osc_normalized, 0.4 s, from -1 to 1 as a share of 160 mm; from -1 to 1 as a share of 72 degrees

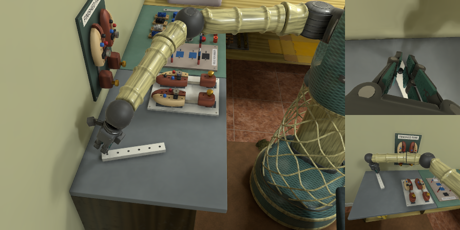R 953 -556 67, 11 -41 -90, -96 -26 0, 14. Base. Camera 1328 98 953, -53 -46 -71, -66 75 2

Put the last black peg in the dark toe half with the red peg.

[-0.194, -0.034, 0.219, 0.000, 0.000, 0.000, 1.00, 0.000, 0.000, 0.000]
